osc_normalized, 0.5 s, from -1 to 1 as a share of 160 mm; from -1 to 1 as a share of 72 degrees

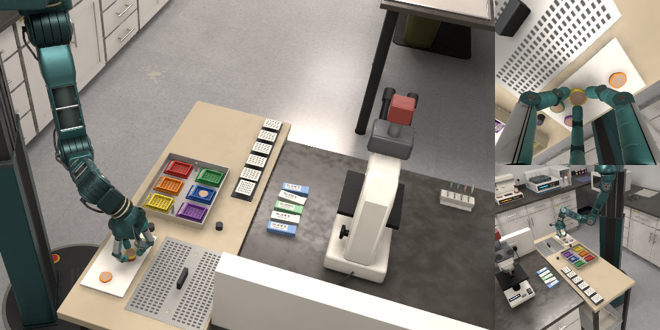R 236 -394 949, 0 -1 -100, -98 20 -1, 29, tips 0 -22 152, 20 12 152, -20 12 152. Base. Camera 240 -1376 2136, 22 72 -66, 97 -22 8

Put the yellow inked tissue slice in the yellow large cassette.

[0.297, 0.625, -0.001, 0.001, -0.001, 0.013, 0.81, 0.000, 0.000, 0.000, 0.000, 0.000, 0.000, 0.000, 0.000, 0.000, 0.000, 0.000, 0.000]
